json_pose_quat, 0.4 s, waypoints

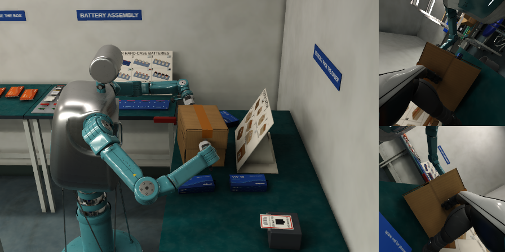R 552 -144 106, 28 47 -84, -7 88 47, 96, tips 15 -12 123, 21 101 126, 4 104 125. L 551 262 106, 28 -47 -84, 7 88 -47, 96, tips 15 13 123, 21 -102 125, 4 -105 125. Base. Camera 258 -1725 1066, 12 89 -45, 99 -14 -1
{"right": {"position": [0.552, -0.144, 0.106], "rotation": [0.146, 0.002, 0.959, 0.245], "gripper": 0.096, "thumb": [0.015, -0.012, 0.123], "index": [0.021, 0.101, 0.126], "middle": [0.004, 0.104, 0.125]}, "left": {"position": [0.551, 0.262, 0.106], "rotation": [0.148, -0.002, 0.959, -0.244], "gripper": 0.096, "thumb": [0.015, 0.013, 0.123], "index": [0.021, -0.102, 0.125], "middle": [0.004, -0.105, 0.125]}, "base": [0.000, 0.000, 0.000]}

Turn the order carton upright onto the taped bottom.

{"right": {"position": [0.543, -0.138, 0.126], "rotation": [-0.004, 0.043, 0.959, 0.278], "thumb": [0.015, -0.013, 0.122], "index": [0.022, 0.115, 0.120], "middle": [0.003, 0.113, 0.124]}, "left": {"position": [0.545, 0.257, 0.128], "rotation": [-0.003, -0.043, 0.960, -0.278], "index": [0.021, -0.117, 0.119], "middle": [0.005, -0.112, 0.124]}}
